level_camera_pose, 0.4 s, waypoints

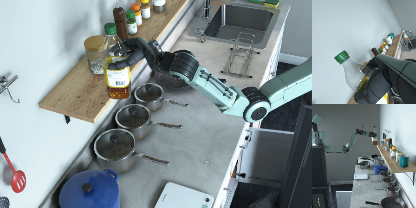R -180 726 1031, -95 31 6, 6 -1 100, 67, tips 20 14 149, 27 100 150, 5 100 150, -17 99 145. Camera 1429, -4 67 74, 100 6 0
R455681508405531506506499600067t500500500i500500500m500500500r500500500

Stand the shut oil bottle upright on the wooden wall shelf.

R439681512405530507507499600053t501524497i500486499m500493499r500497500
